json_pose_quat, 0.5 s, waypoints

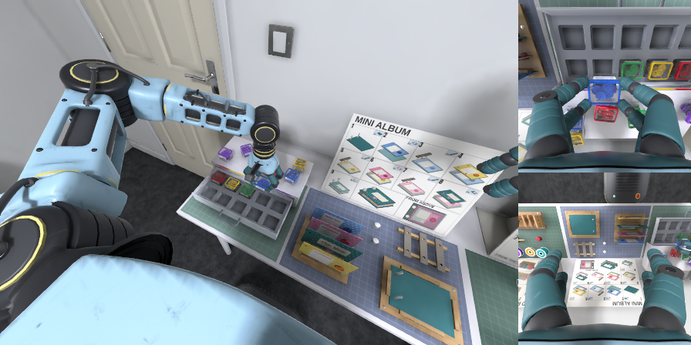R 356 -221 1231, 0 0 -100, 0 100 0, 112, tips 19 -66 131, 19 66 131, -19 66 131, -19 -66 131. L 428 177 920, 0 1 -100, 2 100 1, 39, tips 19 27 130, 19 -28 130, -19 -27 131, -19 27 130. Base. Head 27 52. Camera 119 33 1399, 55 28 -79, 45 -89 0
{"right": {"position": [0.356, -0.221, 1.231], "rotation": [0.001, 0.000, -1.000, 0.000], "gripper": 0.112, "thumb": [0.019, -0.066, 0.131], "index": [0.019, 0.066, 0.131], "middle": [-0.019, 0.066, 0.131], "ring": [-0.019, -0.066, 0.131]}, "left": {"position": [0.428, 0.177, 0.920], "rotation": [0.002, 0.010, 1.000, 0.003], "gripper": 0.039, "thumb": [0.019, 0.027, 0.130], "index": [0.019, -0.028, 0.130], "middle": [-0.019, -0.027, 0.131], "ring": [-0.019, 0.027, 0.130]}, "base": [0.000, 0.000, 0.000], "head": [0.470, 0.908]}

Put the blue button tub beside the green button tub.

{"right": {"position": [0.357, -0.221, 1.231], "rotation": [0.000, 0.000, -1.000, 0.000]}, "left": {"position": [0.423, 0.175, 0.857], "rotation": [-0.001, 0.005, 1.000, 0.000], "gripper": 0.024, "thumb": [0.019, 0.015, 0.127], "index": [0.019, -0.009, 0.125], "middle": [-0.019, -0.009, 0.125], "ring": [-0.019, 0.009, 0.125]}}
